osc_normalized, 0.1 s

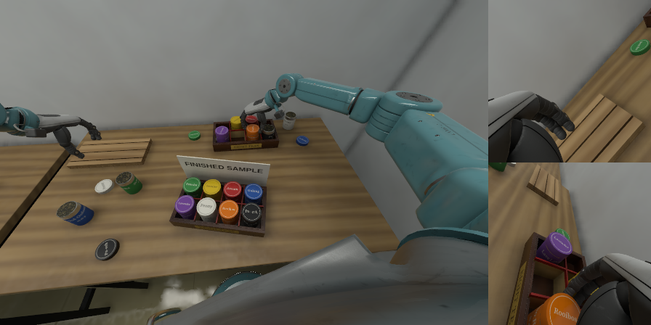R 620 -241 82, 1 2 -100, 70 71 2, 46, tips 15 16 124, 21 77 125, 4 77 125. L 657 316 144, 0 0 -100, -92 38 0, 65, tips 15 -7 125, 22 -87 125, 4 -86 125. Base. Head -20 51. Camera 139 -26 516, 59 -21 -78, -35 -94 0

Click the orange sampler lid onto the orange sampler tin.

[0.002, -0.001, -0.016, 0.000, 0.000, 0.000, 0.34, 0.000, 0.000, 0.000, 0.000, 0.000, 0.000, 0.000, 0.000, 0.000, 0.000, 0.000, 0.000, 0.000, 0.000, 0.000, -0.35, 0.000, 0.000, 0.000, 0.000, 0.000, 0.000, 0.000, 0.000, 0.000, 0.000, 0.000, 0.000, 0.000, 0.000]
